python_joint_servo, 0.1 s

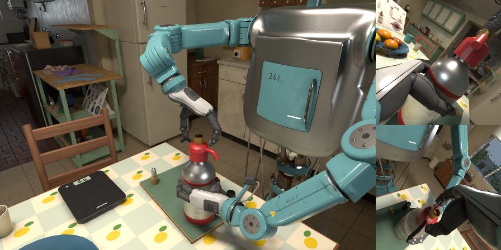R joints 93 25 -94 83 122 -67 -64, 449 -34 287, 0 0 -100, -41 91 0, 63, tips 15 8 124, 24 86 125, 7 86 125. L joints 63 18 -113 54 29 46 119, 447 -40 133, -48 -86 -17, -87 49 0, 88, tips 15 6 124, 21 -98 125, 4 -97 127. Torso joints 365. Base. Camera 814 421 594, -53 -73 -42, -80 59 -2
right.servo_j([1.626, 0.441, -1.637, 1.452, 2.133, -1.161, -1.125])
right.gripper.move(0.063)
right.move_thumb(0.015, 0.008, 0.124)
right.move_index(0.024, 0.086, 0.125)
right.move_middle(0.007, 0.086, 0.125)
left.servo_j([1.091, 0.310, -1.972, 0.947, 0.504, 0.809, 2.069])
left.gripper.move(0.088)
left.move_thumb(0.015, 0.006, 0.124)
left.move_index(0.021, -0.098, 0.125)
left.move_middle(0.004, -0.097, 0.127)
torso.move(0.365)
base.move(0.000, 0.000, 0.000)

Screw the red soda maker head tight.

right.servo_j([1.609, 0.252, -1.613, 1.169, 2.196, -1.515, -1.610])
left.gripper.move(0.074)
left.move_thumb(0.017, -0.028, 0.125)
left.move_index(0.021, -0.073, 0.127)
left.move_middle(0.004, -0.082, 0.126)
